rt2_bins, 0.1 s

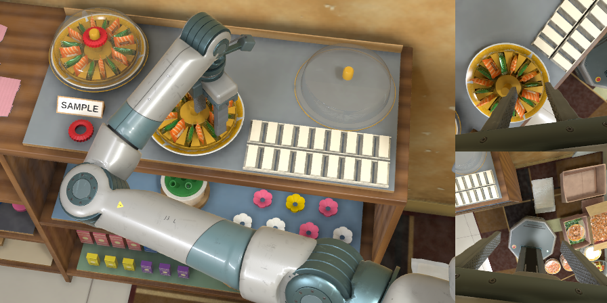R 356 65 1145, 0 0 -100, 0 -100 0, 128. L 372 615 920, 0 0 -100, -42 -91 0, 60. Base. Camera -352 168 2213, 44 25 -86, 47 -88 -1

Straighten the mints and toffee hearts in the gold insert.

0 128 128 128 128 128 128 0 128 128 122 130 132 127 136 128 128 128
